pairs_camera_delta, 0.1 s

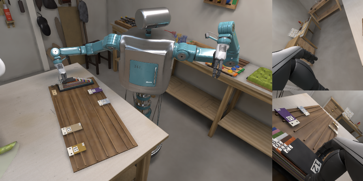R -571 -81 1502, -6 80 59, 48 54 -69, 52, tips 15 12 124, 21 80 125, 5 80 125. L 420 -111 1015, -6 80 59, 23 -57 79, 96, tips 15 12 123, 21 -106 124, 4 -106 125. Base. Camera 937, 5 -81 -59

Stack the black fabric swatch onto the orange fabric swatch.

R: position x=+0 y=+1 z=+1 grip=+1 thumb thumb_x=+0 thumb_y=-1 thumb_z=+0 index index_x=+0 index_y=+1 index_z=+0 middle middle_x=+0 middle_y=+1 middle_z=+0
